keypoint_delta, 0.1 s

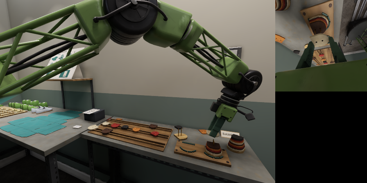R 311 256 499, -31 94 15, -42 0 -91, 46. Base. Camera 357, 0 14 99, 100 2 0

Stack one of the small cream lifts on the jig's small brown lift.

R506500499496501491501499508 B500500500
